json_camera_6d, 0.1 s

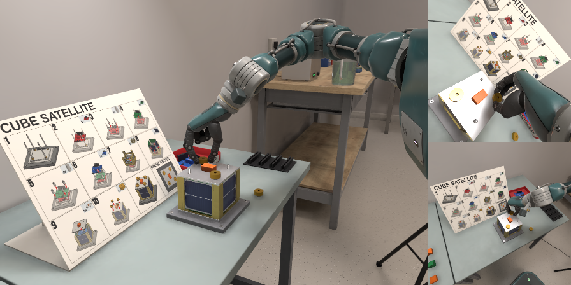R -25 37 845, 1 95 31, -99 -3 11, 17, tips 14 31 124, 24 63 125, 6 63 125, -10 42 57, -22 41 52. Base. Camera 420, -1 -95 -31
{"arm": {"position": [-0.025, 0.037, 0.845], "rotation": [-0.114, 0.308, -0.945, -0.993, -0.030, 0.110], "gripper": 0.017, "thumb": [0.014, 0.031, 0.124], "index": [0.024, 0.063, 0.125], "middle": [0.006, 0.063, 0.125], "ring": [-0.010, 0.042, 0.057], "little": [-0.022, 0.041, 0.052]}, "base": [0.000, 0.000, 0.000]}

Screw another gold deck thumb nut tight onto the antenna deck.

{"arm": {"position": [-0.025, 0.037, 0.844], "rotation": [-0.552, 0.264, -0.791, -0.833, -0.158, 0.529], "gripper": 0.002, "thumb": [0.016, 0.043, 0.121], "index": [0.022, 0.054, 0.123], "middle": [0.006, 0.056, 0.123], "ring": [-0.010, 0.042, 0.056], "little": [-0.021, 0.041, 0.052]}, "base": [0.000, 0.000, 0.000]}
